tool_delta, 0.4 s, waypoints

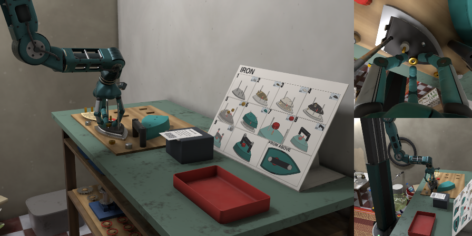R -243 387 1348, -1 100 -1, 48 0 -88, 27, tips 0 -22 153, 19 11 152, -19 11 153. Base. Camera 440, 0 26 96, 100 -1 0

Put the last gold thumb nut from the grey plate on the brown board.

R501500501500501507501t500500500i500500501m500500500 B500500500
